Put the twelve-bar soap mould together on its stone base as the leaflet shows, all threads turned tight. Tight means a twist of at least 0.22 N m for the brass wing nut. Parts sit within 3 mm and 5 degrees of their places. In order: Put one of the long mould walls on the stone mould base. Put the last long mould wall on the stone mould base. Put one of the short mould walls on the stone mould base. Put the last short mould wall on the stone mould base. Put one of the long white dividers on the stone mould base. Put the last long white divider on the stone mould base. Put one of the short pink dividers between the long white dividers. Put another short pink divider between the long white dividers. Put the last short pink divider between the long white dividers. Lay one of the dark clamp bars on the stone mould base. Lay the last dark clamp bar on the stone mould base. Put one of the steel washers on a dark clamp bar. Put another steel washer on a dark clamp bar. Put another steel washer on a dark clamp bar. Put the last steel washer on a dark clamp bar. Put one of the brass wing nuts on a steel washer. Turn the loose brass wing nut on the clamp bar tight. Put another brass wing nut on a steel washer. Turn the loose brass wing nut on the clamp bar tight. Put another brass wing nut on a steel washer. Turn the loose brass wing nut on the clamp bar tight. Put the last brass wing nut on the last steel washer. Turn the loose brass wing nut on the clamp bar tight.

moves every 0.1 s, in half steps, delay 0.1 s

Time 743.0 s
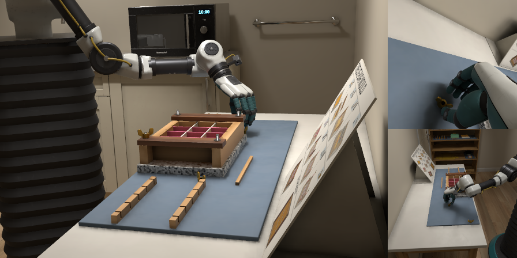C515 R531590608504600496568494427023t515528624i521566625m504566625r487565621l472568609e431540625

R499524503t500505500i500496500m500495500r500496500l500496500
R499510503m500495500r500496500l500495500
Rt500503500i500495500m500495500r500495500l500495500
Rt500504500i500495500m500495500r500495500l500495500
R497500499t500504500i500495500m500495500r500495500l500495500
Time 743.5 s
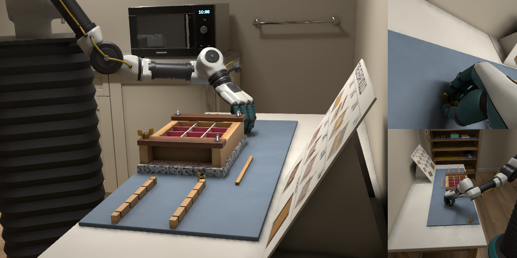C515 R531594609504600496568494427012t515533624i521561625m504560625r487559621l472562609e432540625

Rt500505500i500499500m500495500r500495500l500495500
Rt500502500i500499500m500499500r500495500l500495500
Rt501507498i500496499m500499499
Rt501513495i499493497m500498498
Rt502516494i499492497m500497498
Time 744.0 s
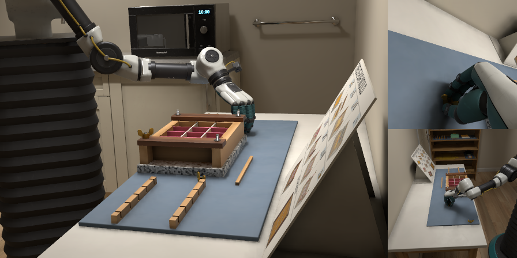C515 R531594609504600496568494427008t515535625i521559625m504557625r487553621l472555609e432540625

hold
Rm501495498l500499500
Ri500492498
R498496501t501513496
R498474501
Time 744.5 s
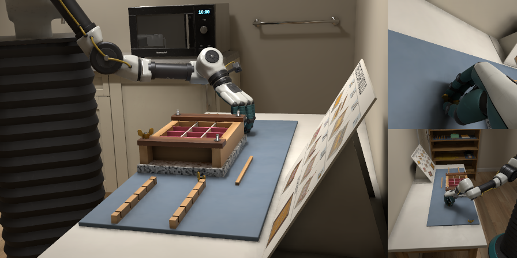C515 R531594609504600496568494427007t515536624i521559626m504558625r487553621l472554609e432540625

R498446501t501511497m500496499
R498412501t500509498i499494498
R496394501
R497398503t501510497
R499420503498498501500t501511496i499493498
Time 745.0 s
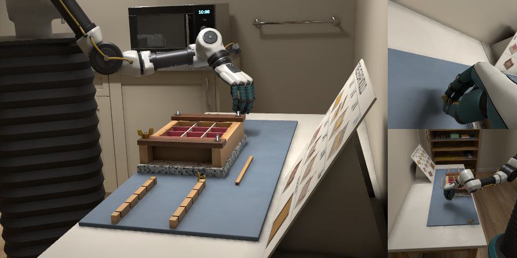C515 R531575609504600496568494427008t514535625i521559626m504558626r487553621l472554609e432539624

R498452501t501510497i499494498
hold
hold
Ri500494498
hold
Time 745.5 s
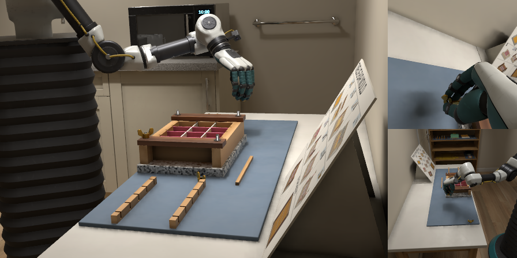C515 R531569608504600495569494428008t514535625i521559626m504558626r487553621l472554609e433539624

R497496499500496500500
R495494493500486500500
R495494487500474500500
R493494481502466499500
R495494481502462499500
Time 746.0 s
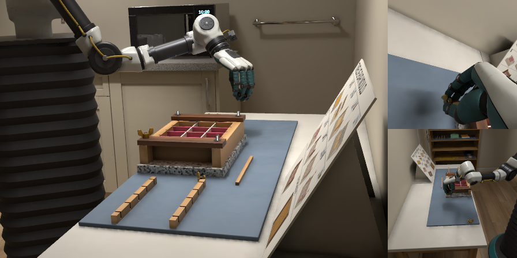C515 R531569607504600496577494437008t514535625i521559626m504558626r487553621l472554609e431540621

R495494481499460498500
R493494481499460498500
R493494481500460500500
R493494481500460500500
R494494479500460500500
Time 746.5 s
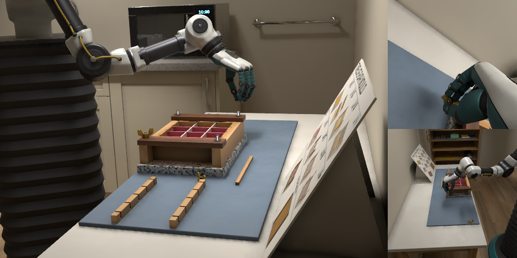C515 R529568601505600498595494470008t514535625i521559626m504558626r487553621l472554609e425540605

R494492479502462499500
R493492481502462499500
R493494481502462499500
R493494481500460500500
R494494479500460500500t501511497i499493498m500496498
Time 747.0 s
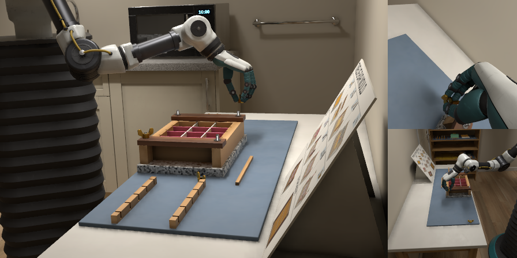C515 R528568596506600500600494500008t514535625i521559626m504558626r487553621l472554609e423537592

R494496479500460500500t501510497i499494498
R495494481502462499500t501511497
R495494481502462499500t501510497i500494498
R495494481500462500500
R495494481500460500500
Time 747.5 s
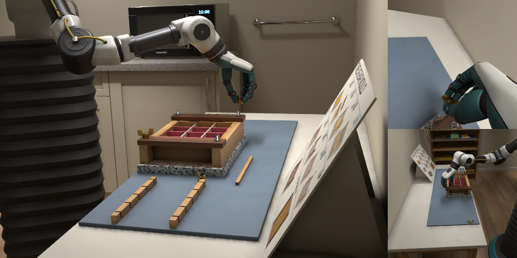C515 R527568590505600503593494537007t514535625i521559626m503557625r487553621l472554609e423528577

R495492481500460500500
R495494481500460500500
R495494481500460500500
R495494481500460500500
R493494481500460500500
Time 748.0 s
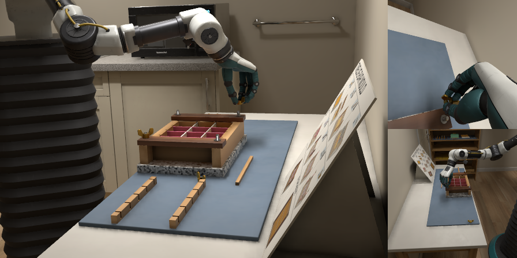C515 R526567585504600504575494566007t514535625i521559626m503557625r487553621l472554609e428521573

R493494481500462500500
R495494481500462500500
R495494481500460500500
R493500483500464500500
R495512487500474500500
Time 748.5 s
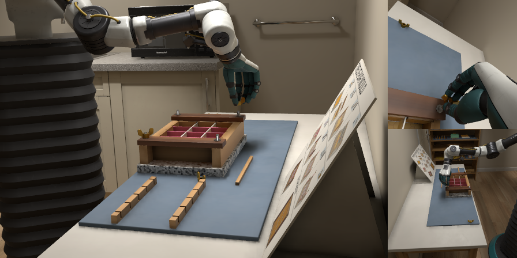C515 R525567580503600506549494587007t514535625i521559626m503557625r487553621l472554609e438515576

R496516495500486500500
R496508501500494500500
hold
R496496501498500501500
hold
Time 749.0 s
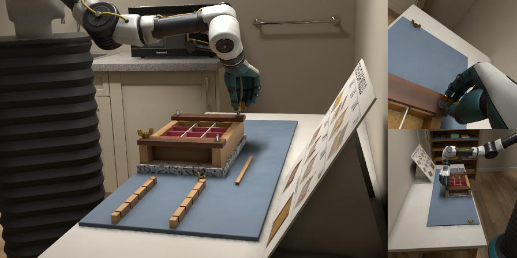C515 R525569579502600506543494590007t514535625i521559626m503557625r487553621l472554609e441514579

R496496501
hold
R496496501
R496498501
R496502501
R496502501
R497502503
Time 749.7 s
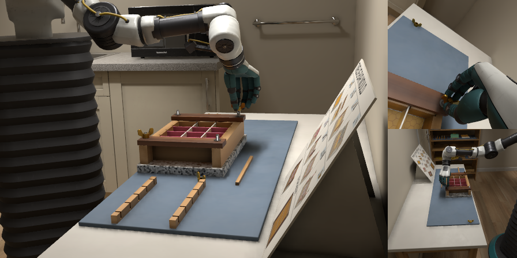C515 R525570579502600506544494590007t514535625i521559626m503557625r487553621l472554609e442514579

R497502503
R497504503
R496504501
hold
R496498501
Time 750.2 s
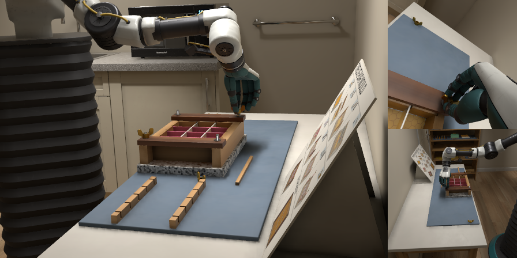C515 R525572579502600506544494590007t514536625i521559626m503558626r487553621l472554609e442515580

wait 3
R496498501t501512496i499492497m501495498
R496500501
Rt500504499i500497499m500498499
Rt500499500i500501500m499501500r500501500l500501500
Rt500496500i500503500m500504500r500504500l500504500
Rt500495500i500505500m500505500r500506500l500506500
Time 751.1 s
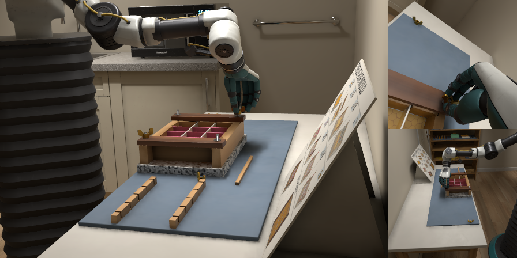C515 R525572579502600506544494590010t514534625i521560626m503559626r487553621l472555609e442515580

Rt500487500i500513500m501511500r500513500l500518500
Rt501490500i500510500m500510500l500515500
Ri500505500r500510500
Rr500506500l501503500
hold
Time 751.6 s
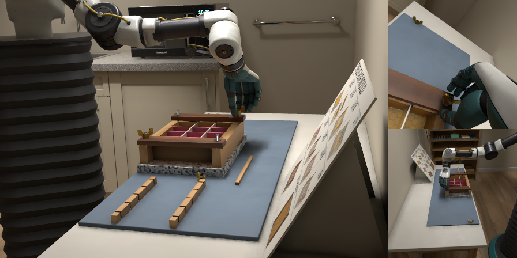C515 R525573579502600506544494590033t515523624i521571626m504571625r487569621l472572609e442515580

R497496503
R494492507494500502500
R491490514489502504500
R486490529490504502500
R485494544496506500500
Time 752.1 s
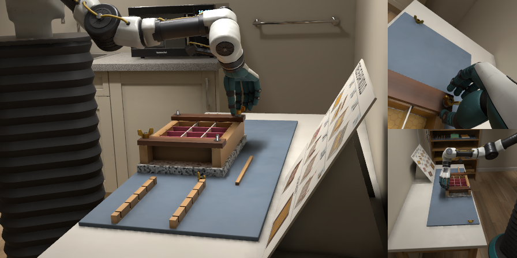C515 R524572580500600501544499590034t515522624i521571626m504571625r487571621l473573609e439517580

R501496551498506501500
R524496546500506500500
R545496528500506500500t500503500
R553496505500506500500
R544496481500506500500t498506499
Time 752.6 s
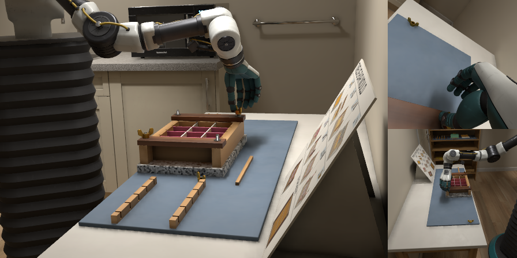C515 R528572589499600500549500587037t519519625i521571626m504571625r487571621l473573609e444518587

R530496461499504498500t492507499
R502498450499504498500
R479498452499504498500t493500500
R455498468500506500500t496496500
R445496491500506500500t498495500
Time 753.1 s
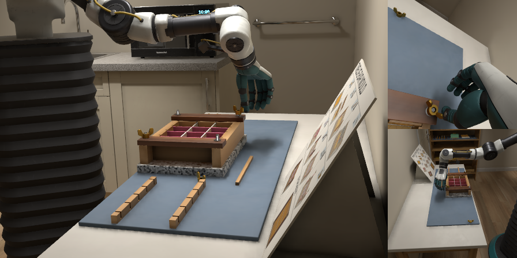C515 R532572580500600500553500585028t512528624i521571626m504571625r487571621l473573609e445515584

R449496522500506500500t501494501
R465496543500506500500t503496501
R491496553500506500500t504497501
R515498550502506499500t506499500
R538498532502506499500t506502500
